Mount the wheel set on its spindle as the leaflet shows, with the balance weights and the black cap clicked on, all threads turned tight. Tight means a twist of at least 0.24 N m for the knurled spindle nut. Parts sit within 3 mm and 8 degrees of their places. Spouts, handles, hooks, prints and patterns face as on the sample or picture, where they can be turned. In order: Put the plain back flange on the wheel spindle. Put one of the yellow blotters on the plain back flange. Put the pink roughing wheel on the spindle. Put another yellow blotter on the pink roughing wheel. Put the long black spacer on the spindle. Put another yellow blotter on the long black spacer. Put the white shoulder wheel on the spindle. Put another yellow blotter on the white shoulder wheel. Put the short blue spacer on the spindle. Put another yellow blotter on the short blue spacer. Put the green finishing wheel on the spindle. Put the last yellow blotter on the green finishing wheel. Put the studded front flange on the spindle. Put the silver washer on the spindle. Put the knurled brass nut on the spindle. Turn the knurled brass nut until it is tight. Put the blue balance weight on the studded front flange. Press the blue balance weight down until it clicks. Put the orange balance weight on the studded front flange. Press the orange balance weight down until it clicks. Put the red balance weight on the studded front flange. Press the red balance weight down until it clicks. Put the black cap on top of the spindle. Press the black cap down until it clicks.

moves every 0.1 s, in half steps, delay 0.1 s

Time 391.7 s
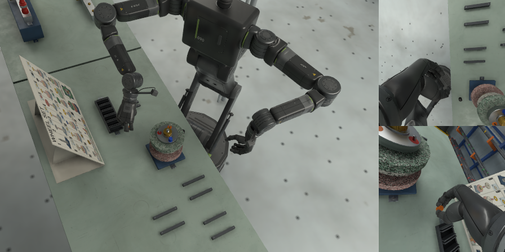C555 R470839479500600500489500401008t515534624i524555625m507558625r490541557l479540552e435760567 L576814446432565532444425534040t515481624i521426625m504425625r488425622l472423609e661758481

R537448493500458498500
R535448493500458500500e507450489
R535448493500458500500r499501499l500501500e511448483
R535446493500460500500
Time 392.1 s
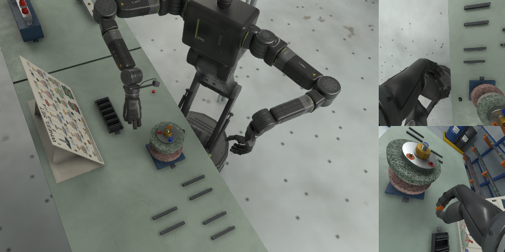C555 R477830477500600500518500402008t515534624i524555625m507558625r490542556l478541551e436750564 L575814446432565532444425534040t515481624i521426625m504425625r488425622l472423609e661758481

R535446495500458500500
R537448495500458500500
R535452495500458498500
R535458495500458498500
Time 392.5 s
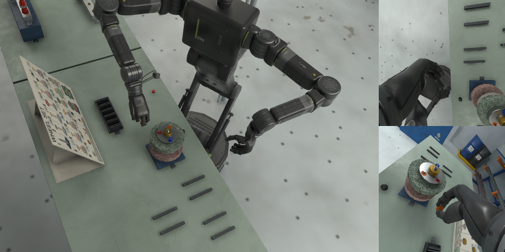C555 R484820476500600500544500410008t515534624i524555625m507558625r490543556l478542551e438746562 L576814446432565532444425534040t515481624i521426625m504425625r488425622l472423609e661758481

R535464495500458500500
R533470495500458500500
R533474495500458500500
R532480497500458500500
